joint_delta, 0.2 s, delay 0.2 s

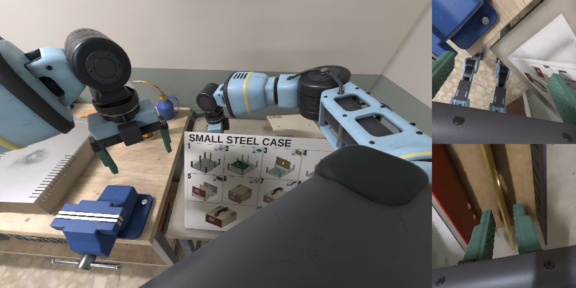R joints 104 38 -108 75 91 -83 -18, 540 -315 74, -11 -16 -98, 83 -56 0, 23. L joints 110 7 -81 88 96 -100 82, 431 -31 267, 0 0 -100, 0 -100 0, 110. Torso joints 489. Base. Camera 121 -42 566, 61 -36 -70, -51 -86 0

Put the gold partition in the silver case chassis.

R500500500500500500500477 B500500500
